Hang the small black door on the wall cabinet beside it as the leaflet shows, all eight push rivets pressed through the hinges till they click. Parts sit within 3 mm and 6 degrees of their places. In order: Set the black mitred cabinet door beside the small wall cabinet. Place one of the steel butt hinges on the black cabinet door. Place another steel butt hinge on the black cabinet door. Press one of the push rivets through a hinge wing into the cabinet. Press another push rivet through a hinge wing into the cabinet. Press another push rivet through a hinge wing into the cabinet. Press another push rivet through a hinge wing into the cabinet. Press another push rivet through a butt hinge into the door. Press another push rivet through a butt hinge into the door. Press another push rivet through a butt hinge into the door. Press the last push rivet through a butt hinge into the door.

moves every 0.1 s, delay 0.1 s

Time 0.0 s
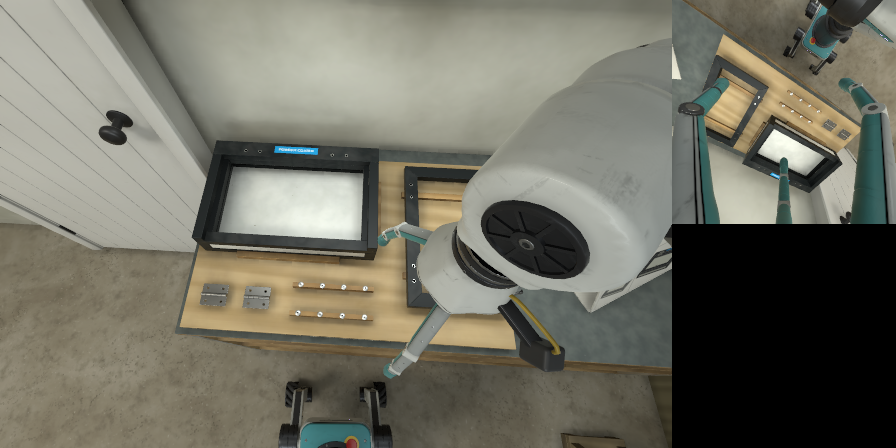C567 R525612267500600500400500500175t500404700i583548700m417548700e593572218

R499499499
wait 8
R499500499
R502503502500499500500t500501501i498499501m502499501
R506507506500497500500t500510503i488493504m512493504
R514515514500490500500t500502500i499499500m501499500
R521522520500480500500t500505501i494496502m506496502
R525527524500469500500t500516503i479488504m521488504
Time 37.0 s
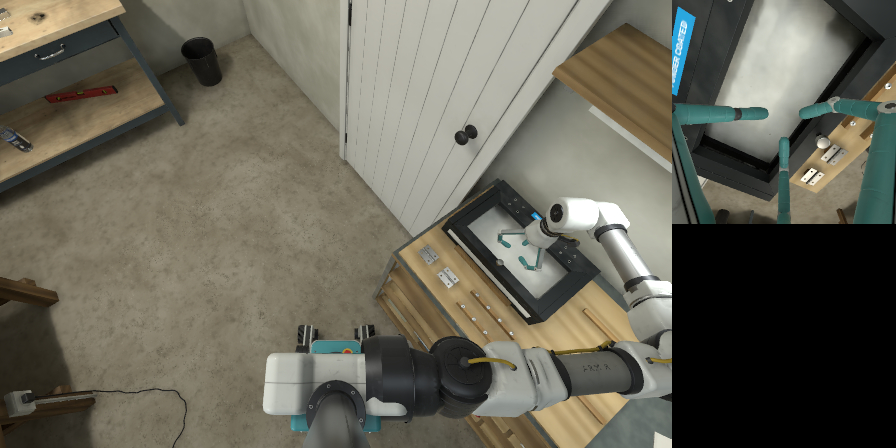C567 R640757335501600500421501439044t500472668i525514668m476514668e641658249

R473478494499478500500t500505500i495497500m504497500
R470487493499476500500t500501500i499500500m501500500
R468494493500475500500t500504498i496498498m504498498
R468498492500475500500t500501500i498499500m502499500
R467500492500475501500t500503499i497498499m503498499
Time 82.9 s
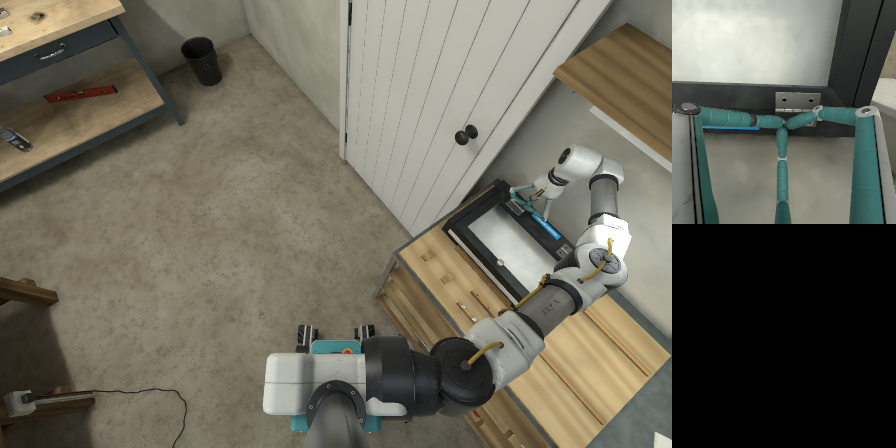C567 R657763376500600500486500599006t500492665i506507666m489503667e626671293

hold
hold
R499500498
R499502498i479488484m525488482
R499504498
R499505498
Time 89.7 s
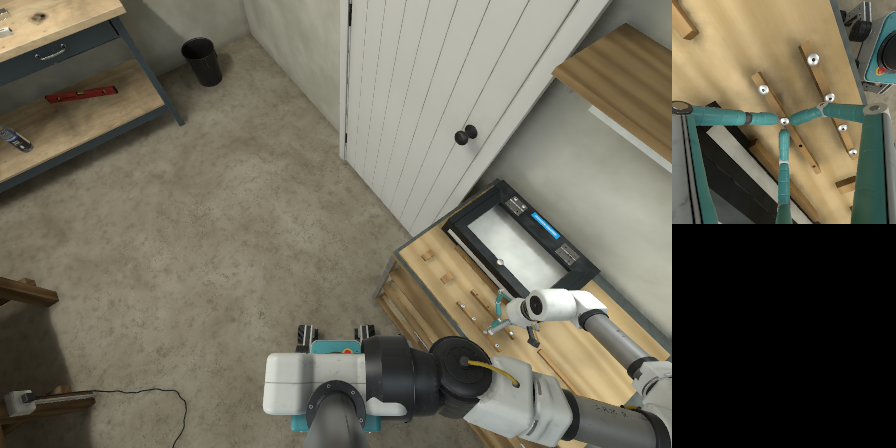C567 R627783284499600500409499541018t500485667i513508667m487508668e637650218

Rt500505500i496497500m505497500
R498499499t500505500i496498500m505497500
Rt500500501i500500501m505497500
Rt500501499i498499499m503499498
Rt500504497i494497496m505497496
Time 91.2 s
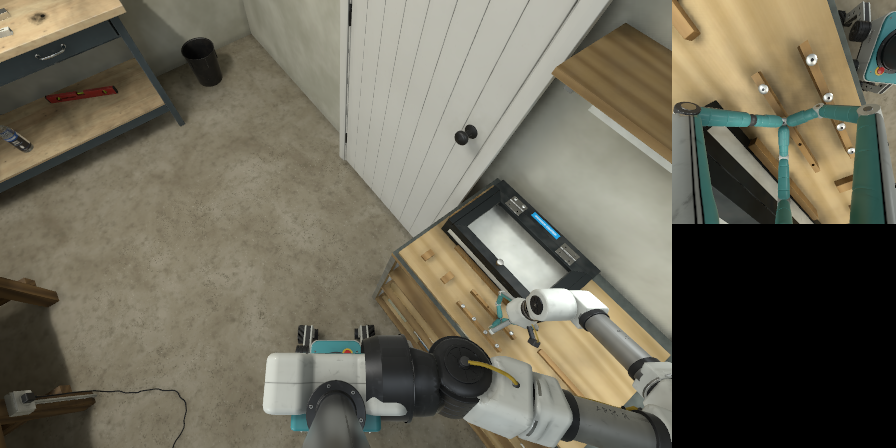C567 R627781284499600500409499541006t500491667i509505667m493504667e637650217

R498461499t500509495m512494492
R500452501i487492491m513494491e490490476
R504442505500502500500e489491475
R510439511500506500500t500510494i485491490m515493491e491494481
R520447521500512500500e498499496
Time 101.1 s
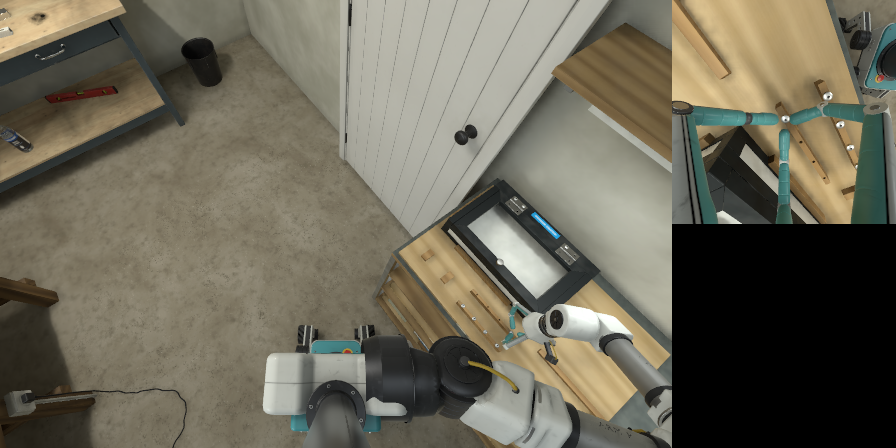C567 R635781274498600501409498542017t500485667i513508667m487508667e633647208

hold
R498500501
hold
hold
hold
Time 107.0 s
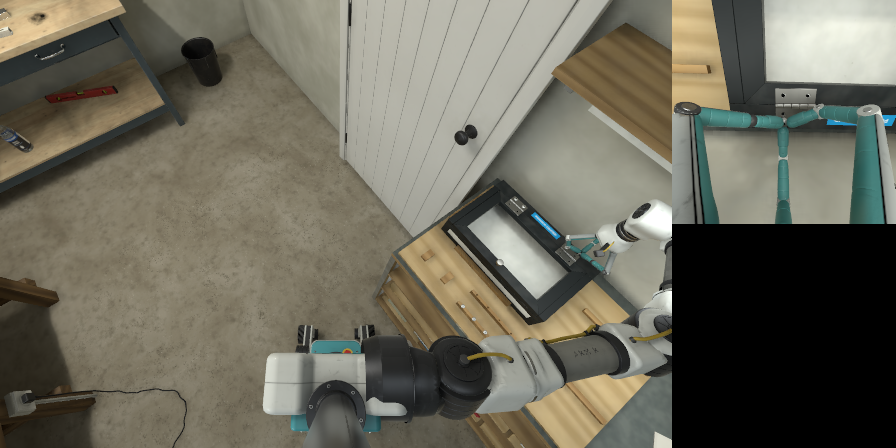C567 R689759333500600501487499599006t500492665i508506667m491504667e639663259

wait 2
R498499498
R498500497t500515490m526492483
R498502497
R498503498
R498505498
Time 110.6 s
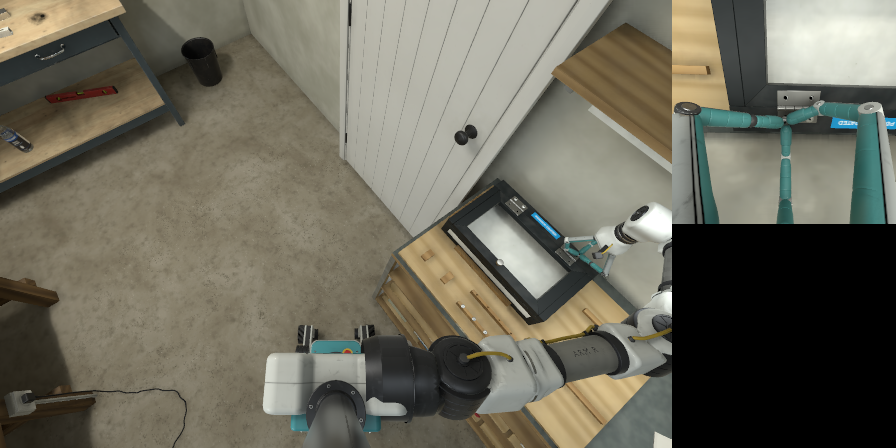C567 R689761332500600501487499599006t500492665i512504667m495506667e639664259

R498504499
R498498499t500514492m520487484
hold
hold
hold
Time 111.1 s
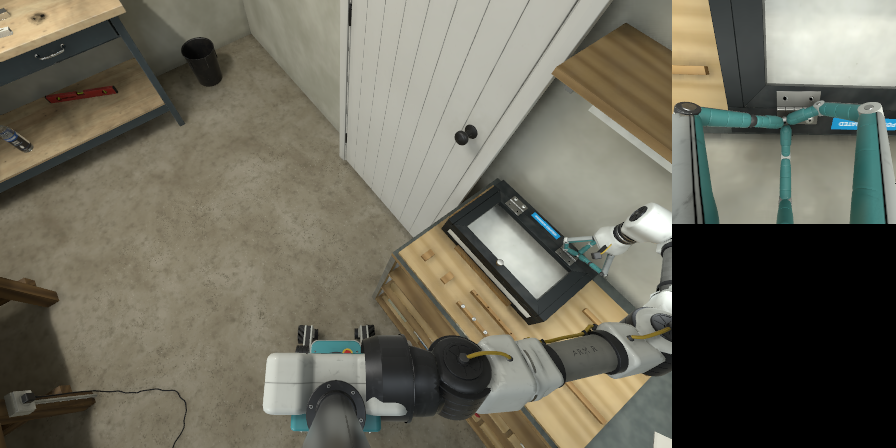C567 R689762332500600501487499599006t500492665i511504667m494506667e639664259

Ri473491482
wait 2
R498495498
R498492498
R498491499i473492481m520486484
R498491499
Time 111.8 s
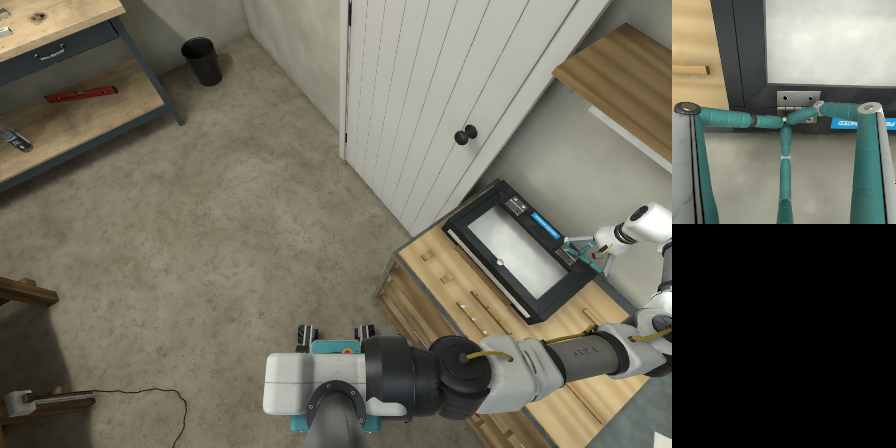C567 R689761332500600501487499599006t500492665i511504667m494506667e639664259

hold
hold
hold
Ri472493481m519485484
hold
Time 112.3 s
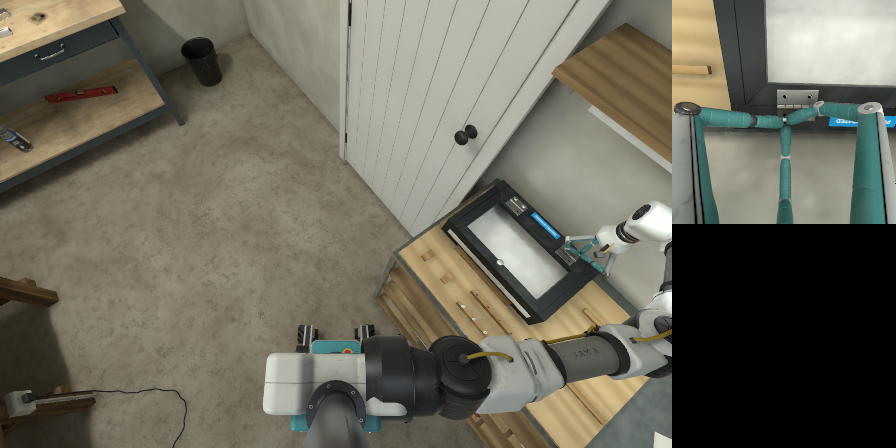C567 R689759332500600501487499599006t500492665i511504667m494506667e639663259

hold
hold
Ri477490483m524488483
R498498501
R498500501
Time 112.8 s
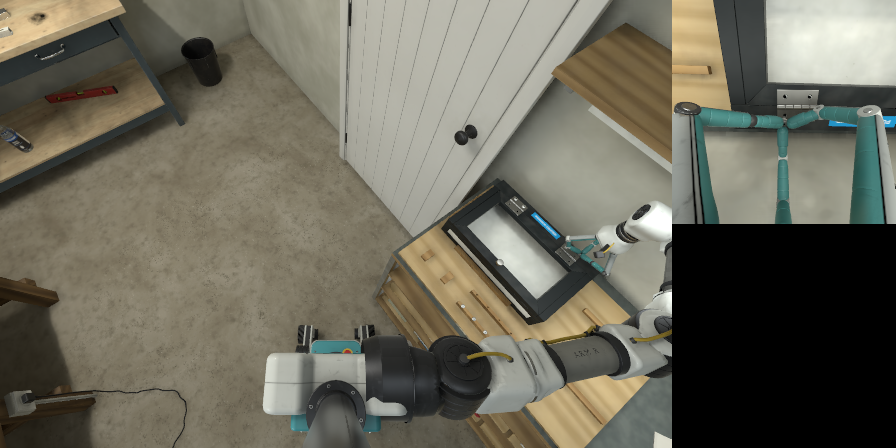C567 R689759332500600501487499599006t500492665i507507666m491504667e639663258

R498502501
R498504500
R498505499
R498506499i478489483m524489482
R498506499
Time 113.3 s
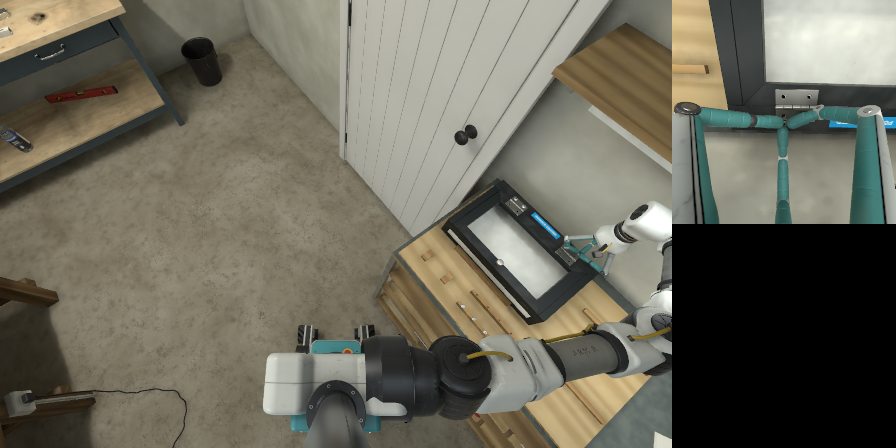C567 R689761333500600501487499599006t500492665i507507666m491504667e639664260

R498504499
hold
Ri478488484m525489482
hold
hold
R499500499
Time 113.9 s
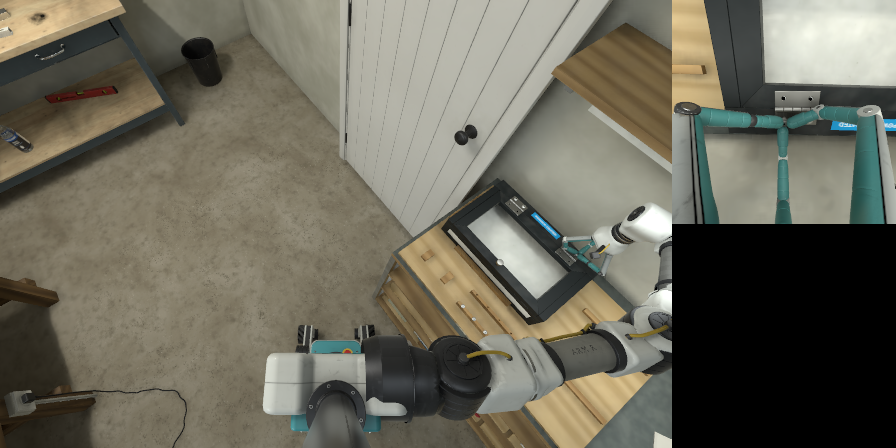C567 R689763333500600501487499599006t500492665i507507666m491504667e639664260

R499502499
R498504499m526490482
R498505498
R498506498
R498506499
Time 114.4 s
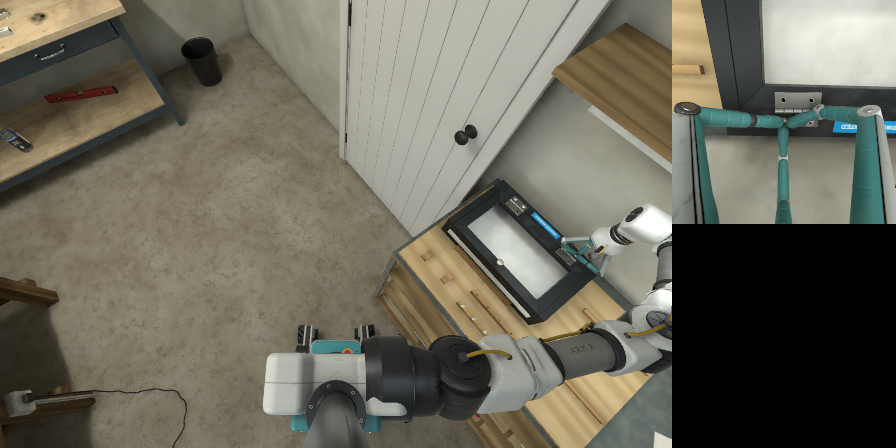C567 R689764333500600501487499599006t500492666i508507666m491504667e639665261

R498508499i479487484m525490482
R498510499
R498512499
R498513499
R498515500t500516489i480486486m523488485
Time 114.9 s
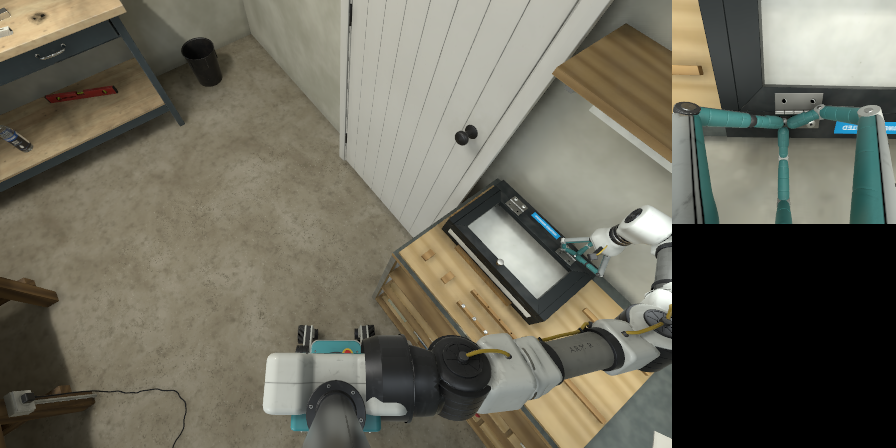C567 R691765333500600502487498599006t500492665i508507665m491504666e640666262

R498516500
R498517500
R499500500
hold
hold
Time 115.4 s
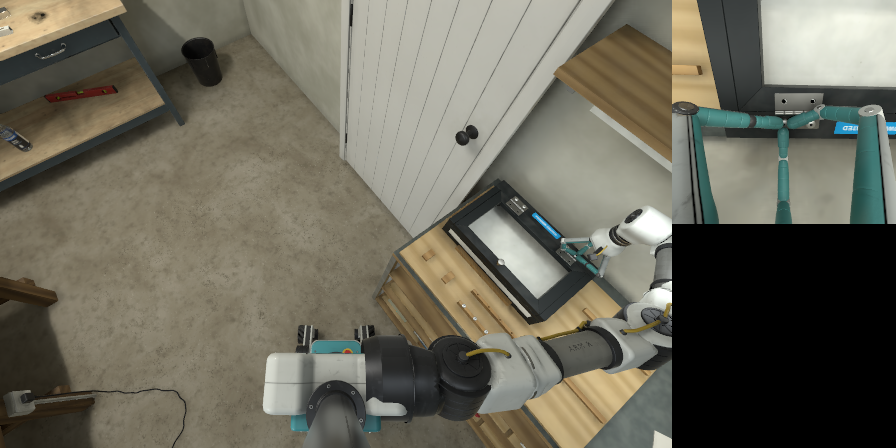C567 R692765334500600502487498599006t500492664i508507664m491504665e640666263

R499501499500500500500
hold
hold
R499499499t500509495i489493494m512494494
R499497499t500501500i499500500m501500500
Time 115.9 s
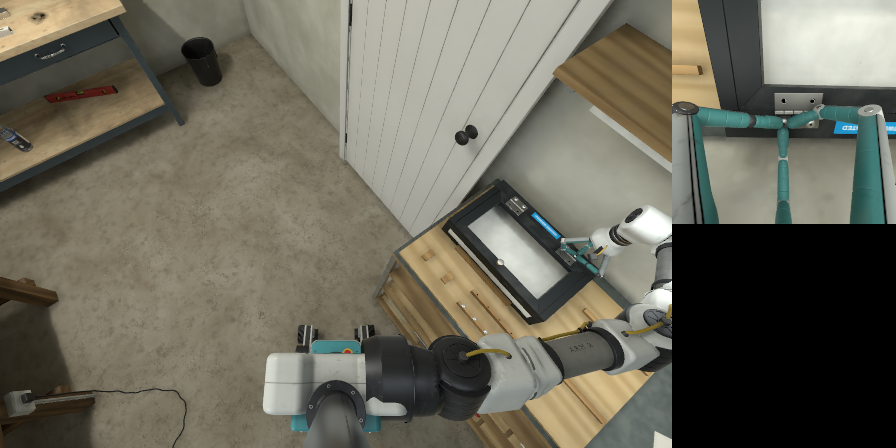C567 R690765333500600502487498599006t500492664i508507665m491504665e640666262

R499491499t500499500i501500500m500500501
R498484498t500498500i501501500m499501500
R493471495500499500500t500497500i502501500m498501500
R484462489500497500500t500496501i503501501m496503500
R470465478500492500500t500497502i503501502m497503501
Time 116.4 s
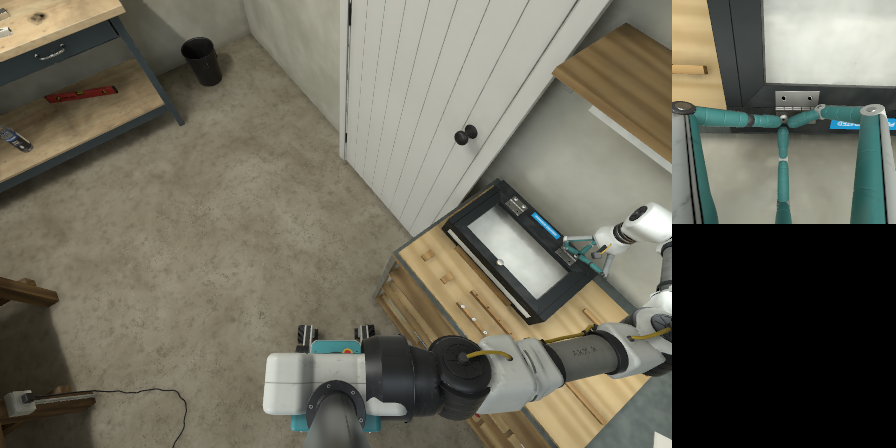C567 R689760332500600502487498599010t500489664i509507665m490504666e639664259

R457473467500486500500t500497503i503500502
R448485460500481500500t500498502m499501501
R445492457499477501500m499501501
R443496457499476501500
R442498457499475501500e494482456
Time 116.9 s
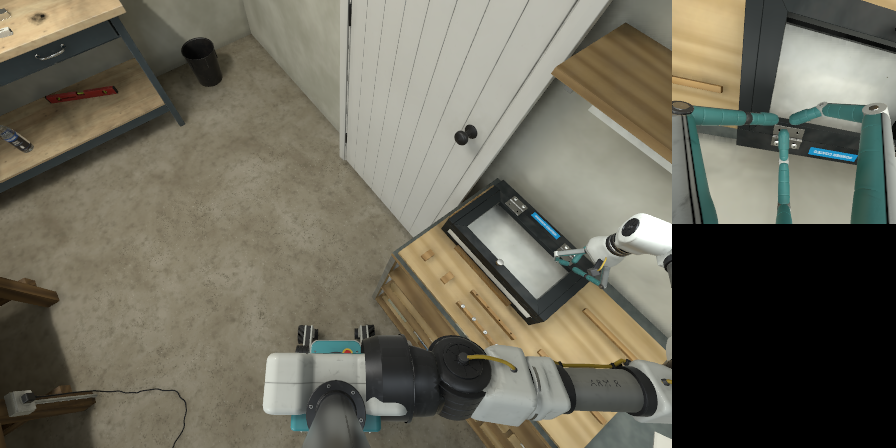C567 R672752319501600502465499594017t500485667i513508667m487507667e640654239

R442499456499475501500i501500500
R442499456499475501500
R443499456499475501500
R443499457499475501500
R444499458500475501500
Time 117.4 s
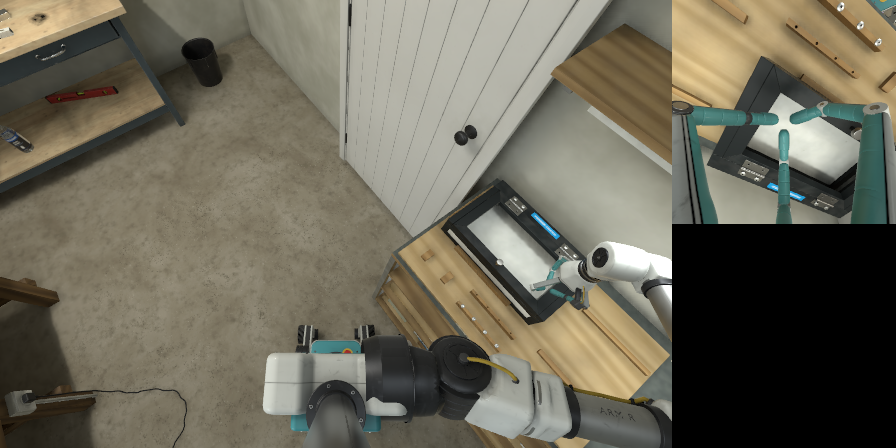C567 R650753302501600501435500576018t500485667i513508667m487508667e637646221

R444501458500475501500e485485466
R445510459499475501500e488489474
R446520461499476501500e491493482
R451533465499481501500e496497491
R455543469499486501500e502501502
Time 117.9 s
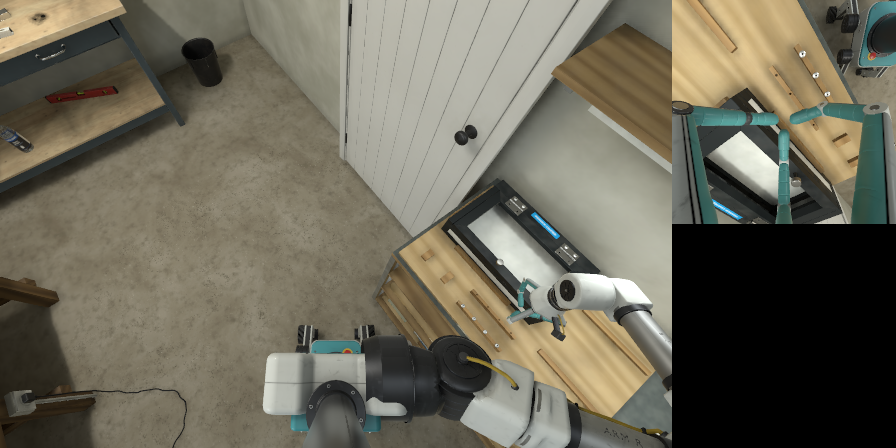C567 R629756286500600500413500549018t500485667i513508667m487508667e632639209

R461548473e506508511
R466549477500496501500
R475545483
R482539488
R489529493
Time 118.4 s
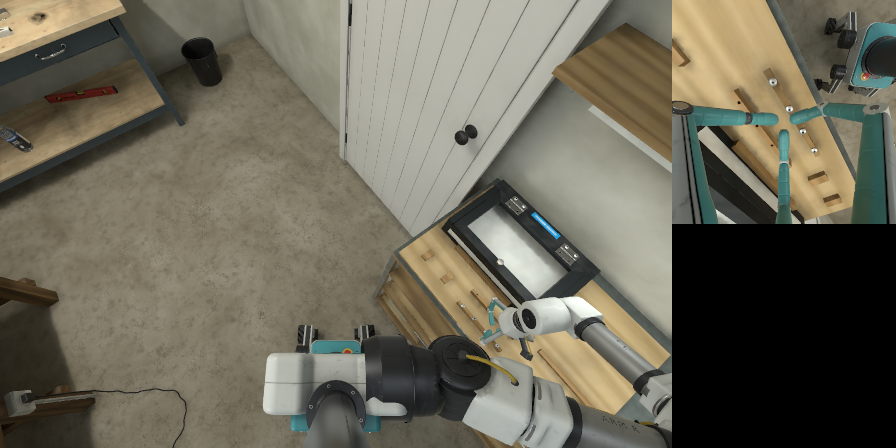C567 R615775276499600500409500541018t500485667i514508667m487508667e634641212

R494520497
R497511499
hold
hold
R499500499
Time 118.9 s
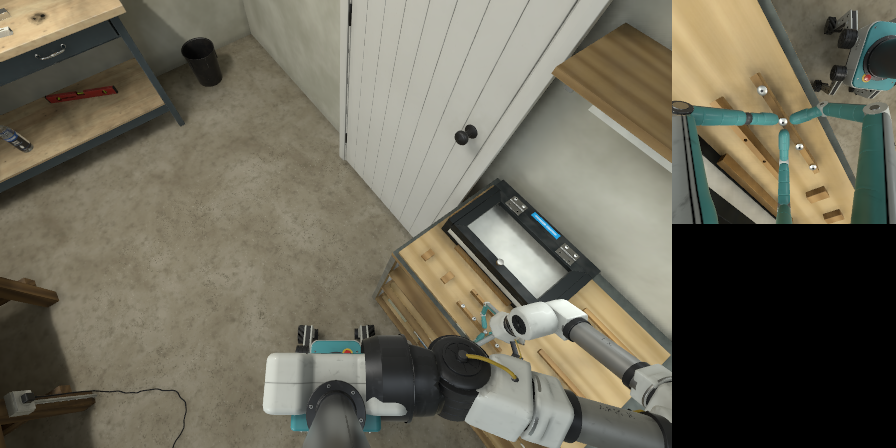C567 R614782274499600500409499541018t500485667i513508667m487508667e636644217

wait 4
R499499500
R499500501
hold
R499500501
hold
hold
Rt500502500i498499500m502499500
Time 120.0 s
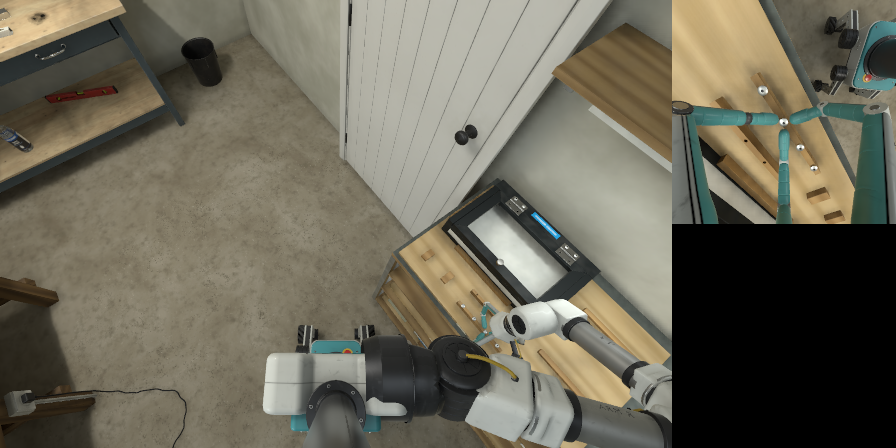C567 R614782275499600500409499541018t500485667i513508667m487508667e636644218

R499500500t500505500i496498500m504498500
Ri496498500m504498500
Rt500505500i496498500m504498500
Rt500505500i496498500m504497500
Rt500500501i500500501m504497500
Rt500501499i498499499m502499499
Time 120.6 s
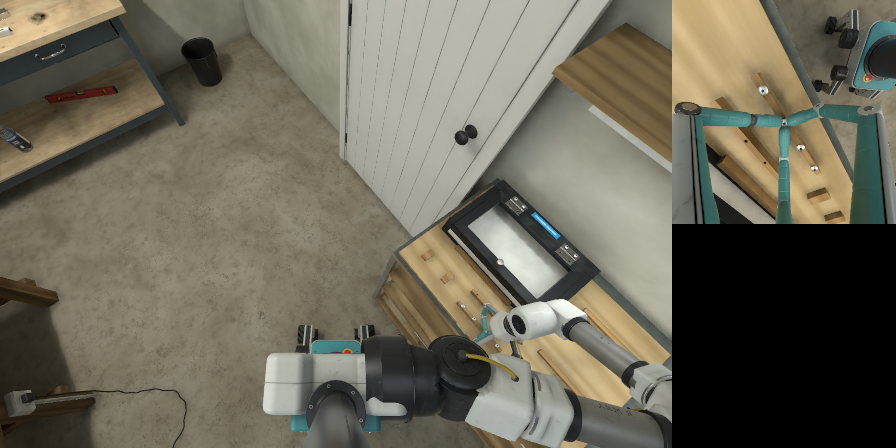C567 R614783275499600500409499541007t500491668i509505668m491505668e637644218

Rt500504497i495497496m505497496
Rt500504497
Rt500501499i496498498m503499498
hold
hold
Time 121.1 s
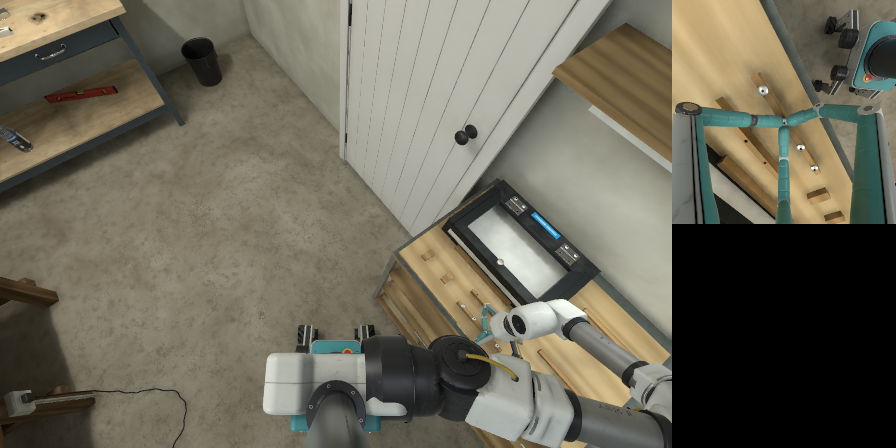C567 R614783275499600500409499541006t500492667i509505667m492504667e637644218

R499496500t500505498i492496496m507497496
R499491500t500505497i491496495m508496495
R500483501t500506497m509496495
R502476502t500506496i490495494m510496494
R507468506t500507496i489494493m511495493e492490482
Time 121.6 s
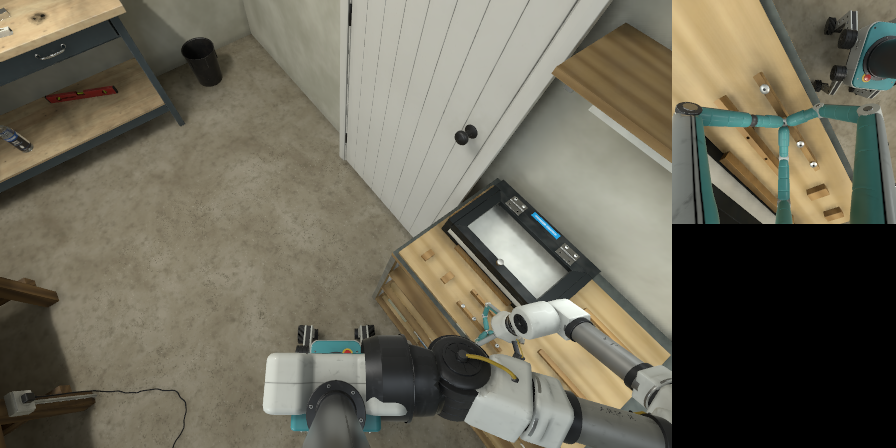C567 R614780275499600500409499541006t500492667i509505667m492505667e636643216

R514462510e491489481
R521456516t500508495i488493492m512494492e491491481
R527452521e492492484
R530450528t500509495i486493491m514494491e496497493
R530453535e501502503
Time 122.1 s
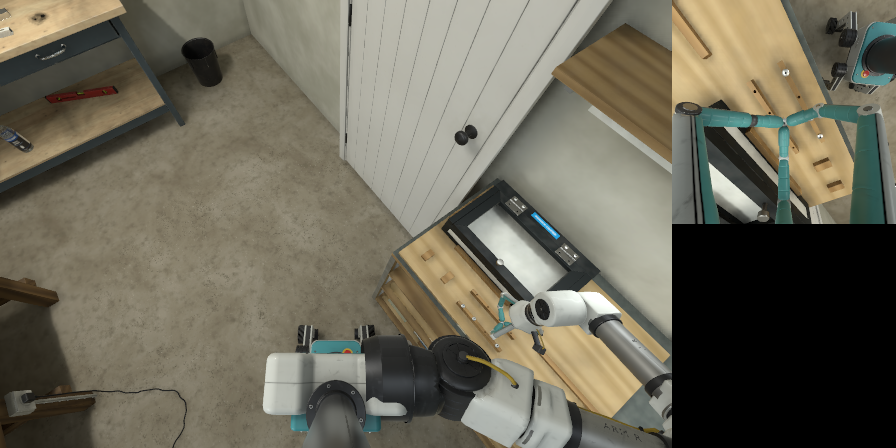C567 R622764280499600500409499541006t500492666i509505667m492505667e633639209

R527463546t500510494i485492490m515493490e509510519
R522475557500501500500i484491489m516492490e516518535
R517486564t500511493m517492489e519522548
R514493568i483490488e519526555
R512497569500501499500t500512493i482490488m518491488e516527558
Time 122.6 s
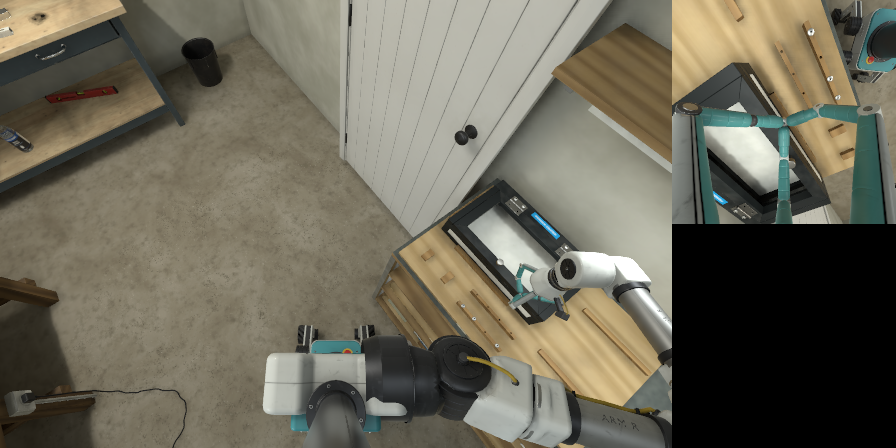C567 R632752301499600500409499542006t500492666i509505667m492505667e636643217

R511498570t500513492i481490487m519491487
R511499569
R511499569t500514491i480489485m520490486
R511499569501501499500
R511499568e498527562
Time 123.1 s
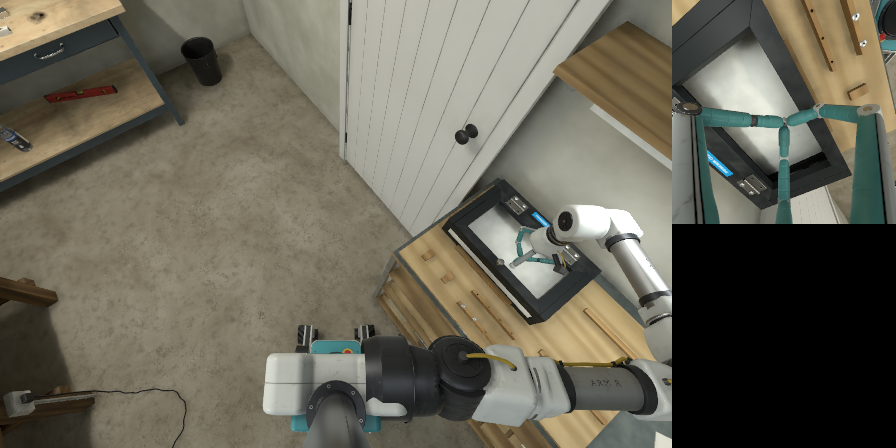C567 R637751328499600499409499542006t500492666i509506667m492505667e641653240

R511499568i479488485m521490485e495524563
R511498568501501499500t500516490i477487483m523489484e490522565
R511498568t500516489m523489483e486520567
R510499567
R510502563500501499500
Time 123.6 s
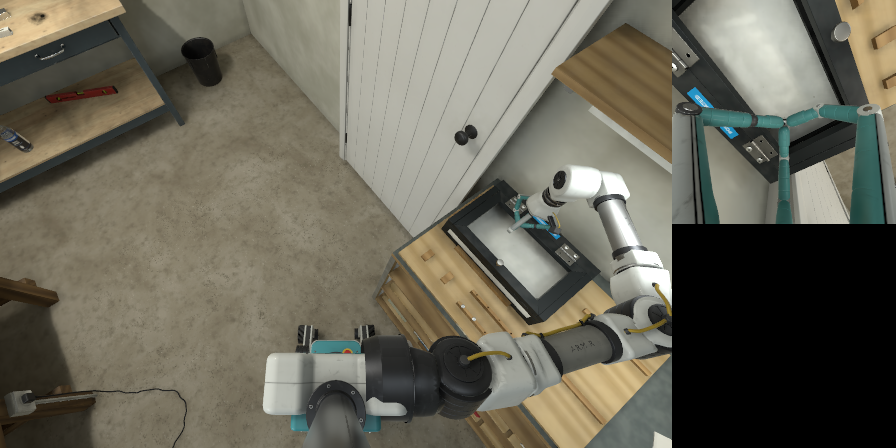C567 R642752356499600500410499544006t500492666i509506667m492505667e638664265

R509504557
R507509546
R505512535
R503513522
R501511512
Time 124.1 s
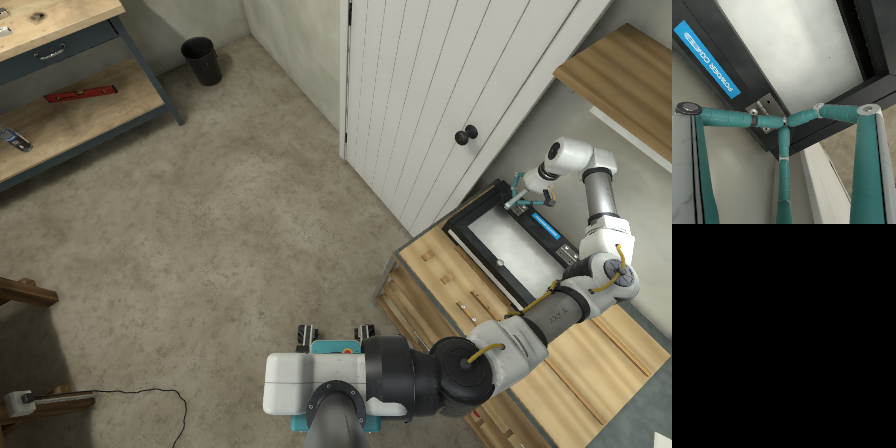C567 R645756376499600499410499544006t500492666i509506667m492505667e629670288

R500507505
hold
R499501499
hold
hold
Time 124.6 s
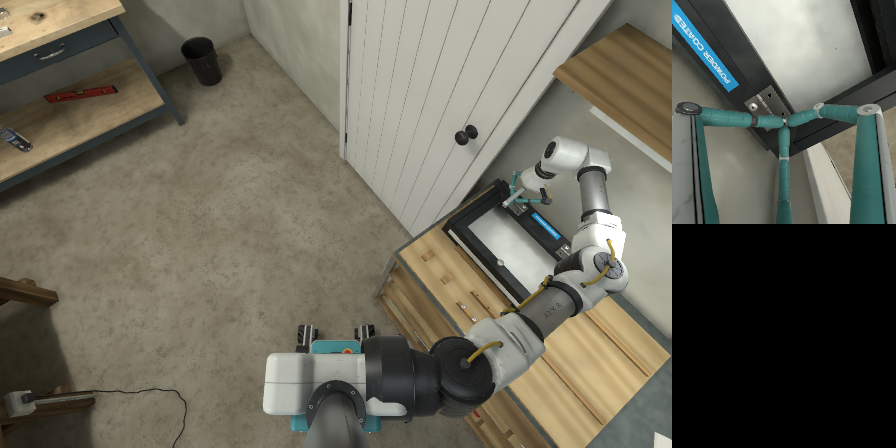C567 R646759379499600499410500544006t500493666i509506667m492505667e626671292

hold
hold
Rt500516490i477487482m524489482
hold
R498497498
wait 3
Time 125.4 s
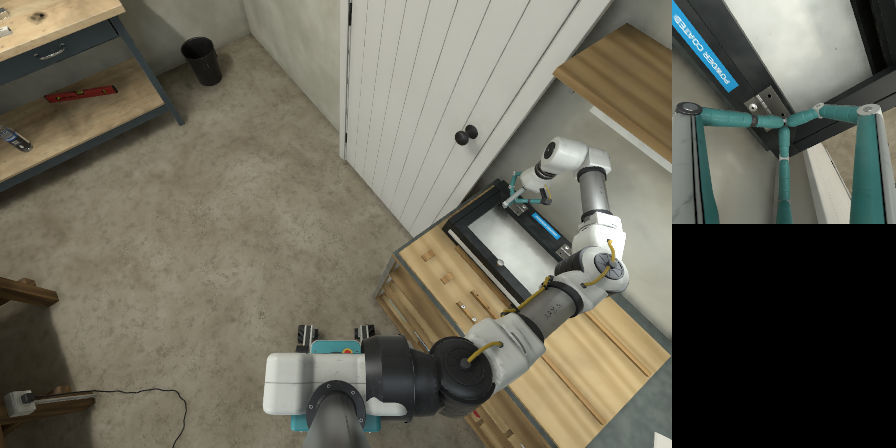C567 R646758379500600500410500544006t500493666i509506667m492505667e626671292

hold
R499499498
R501501499
R501503499
R500505499
R499505499
R499505499t500515491m525490482
